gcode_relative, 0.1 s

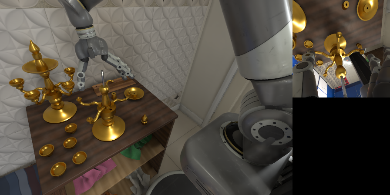R 549 224 236, -14 -14 -98, -33 -93 18, 152, tips 0 -89 177, 30 117 163, 0 90 178, -30 118 162. Base. Camera 57 399 571, 59 -50 -63, -59 -80 8

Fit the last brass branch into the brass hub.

G91 G1 X2.8 Y-2.2 Z1.9 A0.0 B0.0 C0.0 S148.8
M100 (thumb) 0.0 8.2 1.0
M100 (index) 0.0 0.0 -1.1
M100 (middle) 0.0 -8.8 0.3
M100 (ring) 0.0 2.0 -1.6
